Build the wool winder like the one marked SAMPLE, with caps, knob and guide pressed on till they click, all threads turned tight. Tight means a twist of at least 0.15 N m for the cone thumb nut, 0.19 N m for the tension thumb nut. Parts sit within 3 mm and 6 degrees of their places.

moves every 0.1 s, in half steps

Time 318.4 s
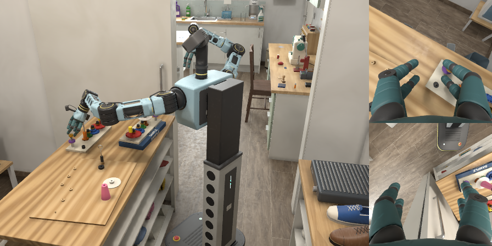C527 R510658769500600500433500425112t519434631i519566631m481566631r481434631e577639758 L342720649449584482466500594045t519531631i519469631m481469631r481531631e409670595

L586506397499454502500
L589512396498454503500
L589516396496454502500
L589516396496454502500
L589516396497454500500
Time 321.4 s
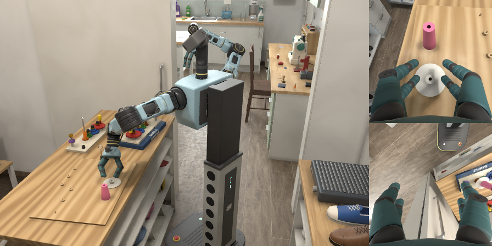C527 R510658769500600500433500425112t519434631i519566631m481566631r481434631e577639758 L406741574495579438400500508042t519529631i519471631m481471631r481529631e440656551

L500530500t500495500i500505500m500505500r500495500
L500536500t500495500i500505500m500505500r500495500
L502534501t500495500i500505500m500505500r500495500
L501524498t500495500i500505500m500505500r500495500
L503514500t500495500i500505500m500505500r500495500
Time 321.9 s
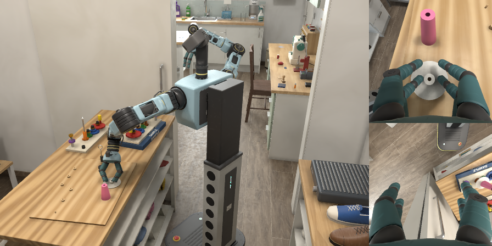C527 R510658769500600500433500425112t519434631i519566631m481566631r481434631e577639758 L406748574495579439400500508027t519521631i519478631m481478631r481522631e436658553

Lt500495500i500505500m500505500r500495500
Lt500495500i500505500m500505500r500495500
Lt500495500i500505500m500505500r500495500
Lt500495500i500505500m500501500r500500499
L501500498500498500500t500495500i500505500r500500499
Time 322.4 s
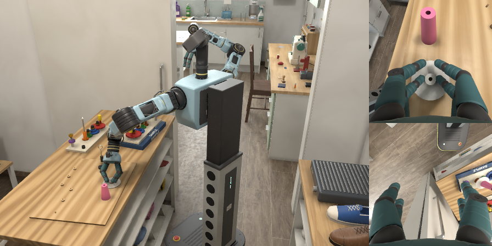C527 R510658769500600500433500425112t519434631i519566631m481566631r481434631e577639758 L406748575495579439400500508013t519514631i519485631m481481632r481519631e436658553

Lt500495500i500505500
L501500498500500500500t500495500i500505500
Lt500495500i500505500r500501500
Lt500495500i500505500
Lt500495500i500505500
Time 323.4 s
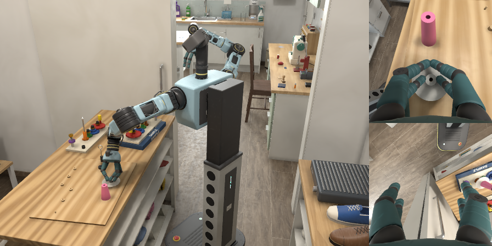C527 R510658769500600500433500425112t519434631i519566631m481566631r481434631e577639758 L406745574495579439400500508000t519506630i519493630m481483631r481519631e437658553

L502466501r500496499
L500472500
L501482498
hold
hold
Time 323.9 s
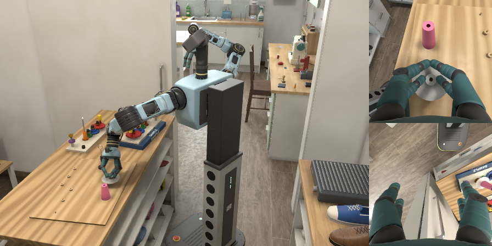C527 R510658769500600500433500425112t519434631i519566631m481566631r481434631e577639758 L406741574495579439400500508000t519506630i519493630m481483631r481519631e439656551

hold
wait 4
L498490506500504500500
L491480513500506500500
L479462529500514500500
L465446544500520500500i500503499
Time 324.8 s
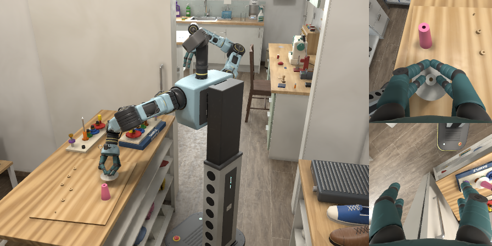C527 R510658768500600500433500425112t519434631i519566631m481566631r481434631e577639758 L404737577492579439401500513000t519506630i519493630m481483631r481519631e439656551

L452434562500528500500
L443426574499532502500t500499499
L437426585499536502500
L436428590500538500500
L436432594500542500500t500498500
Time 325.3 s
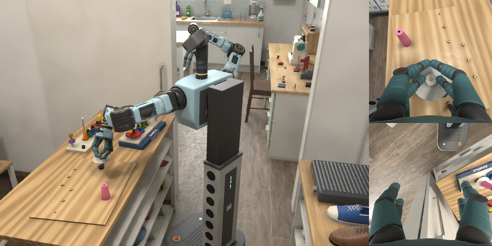C527 R510658769500600500433500425112t519434631i519566631m481566631r481434631e577639758 L391722594478579443407500536000t519506630i519493631m481483631r481519631e432659556

L436436597502542501500
L437442603500544503500
L439448606500544503500t500498499
L441456610499546502500
L443462614500546500500e448518571
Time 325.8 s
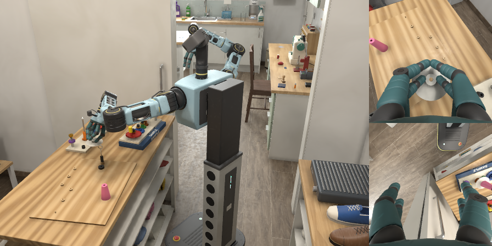C527 R510658769500600500433500425112t519434631i519566631m481566631r481434631e577639758 L378712614463579451421500561000t519506631i519493631m481483631r481519631e421664567

L446466617500546500500e451510576
L449468619502548501500
L453468622500548503500
L454468623500548503500
L459468624502548501500
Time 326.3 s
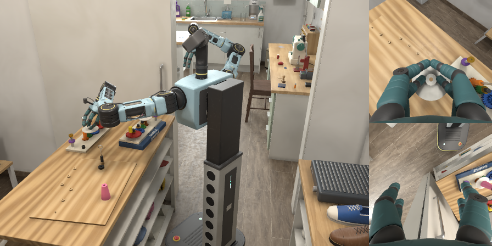C527 R510658769500600500433500425112t519434631i519566631m481566631r481434631e577639758 L366705642448579468448501585000t519506631i519493631m481483631r481519631e412666583

L460472625502548501500
L466478624502546501500
L470486622502546501500
L474496610503540502500
L480504595503536502500
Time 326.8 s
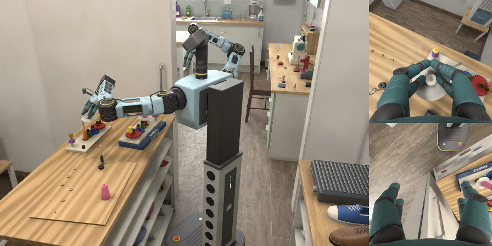C527 R510658769500600500433500425112t519434631i519566631m481566631r481434631e577639758 L358702667441579485477501597000t519506631i519493631m481483631r481519631e408667600

L486508569502526501500
L492508544502518501500
L496506522
hold
L502502501502502501500
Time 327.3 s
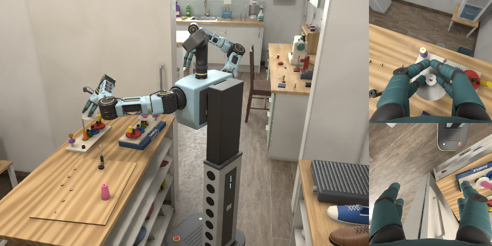C527 R510658769500600500433500425112t519434631i519566631m481566631r481434631e577639758 L357703675440579492487500599000t519506631i519493631m481483631r481519631e407667605

L501500498
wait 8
L502498497
hold
hold
hold
L500500497
L493500502
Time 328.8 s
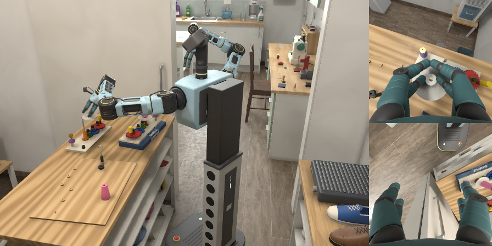C527 R510658769500600500433500425112t519434631i519566631m481566631r481434631e577639758 L357703675439579493487500599000t519506631i519493631m481483631r481519631e407667605

L485502507
L474502515
L466504522
L459504525
L458504526
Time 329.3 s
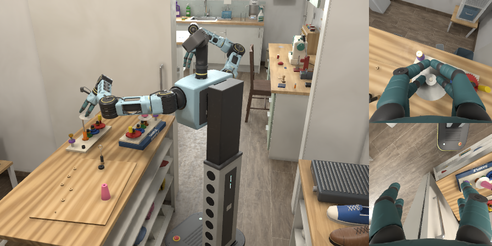C527 R510658769500600500433500425112t519434631i519566631m481566631r481434631e577639758 L351704679440579492487500599000t519506631i519493631m481483631r481519631e407667610

L457504525
L461504523
L469504519
L481504513
L491506506
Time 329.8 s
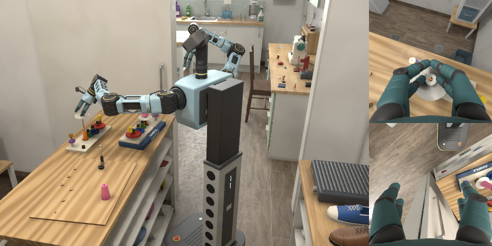C527 R510658769500600500433500425112t519434631i519566631m481566631r481434631e577639758 L343705684440579492487500599000t519506631i519493631m481483631r481519631e408667618

L496508499
L500510497
L501514498
L501524498
L501536498
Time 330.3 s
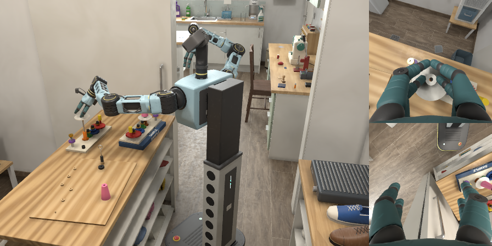C527 R510658769500600500433500425112t519434631i519566631m481566631r481434631e577639758 L342708684439579492487500599000t519506631i519493631m481483631r481520631e408668618

L501554498
L502566497
L502574497
L502578497
L502574497
